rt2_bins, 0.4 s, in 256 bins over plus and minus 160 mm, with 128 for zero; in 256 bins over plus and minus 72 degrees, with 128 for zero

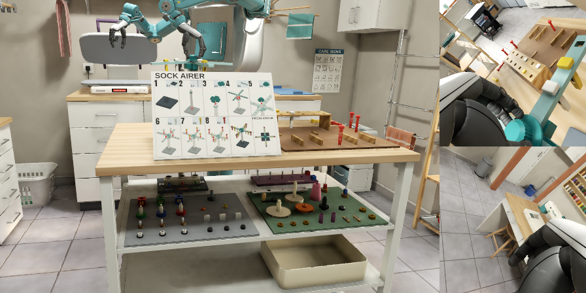R 377 -421 1235, 5 0 -100, 100 0 5, 27, tips 15 18 124, 15 76 125, 6 44 75. L 433 161 1194, 0 0 -100, 64 -77 0, 29, tips 15 -26 124, 25 -71 127, 6 -69 124. Base. Camera 1550 1126 1208, -78 -57 -27, -59 80 2

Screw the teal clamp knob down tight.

0 128 128 128 128 128 128 184 128 128 128 128 128 128 128 128 128 128 128 128 128 128 128 169 125 146 133 130 112 132 128 123 129 128 128 128
